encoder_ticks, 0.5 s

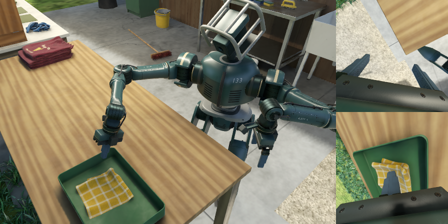R joints 96 52 -94 83 -106 79 -31, 595 -365 117, 35 -18 -92, -82 41 -39, 0. L joints 104 53 -82 113 105 -104 -8, 397 219 198, 0 0 -100, -94 -34 0, 110. Torso joints 304. Base. Camera 1145 174 926, -71 -32 -62, -41 91 0
3144,2645,978,2992,844,2949,1690,0,3229,2655,1112,3335,3246,864,1961,110,304,0,0,2048

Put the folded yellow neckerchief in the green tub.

3145,2662,978,3003,843,2950,1691,0,3230,2655,1112,3335,3246,864,1961,110,304,0,0,2058
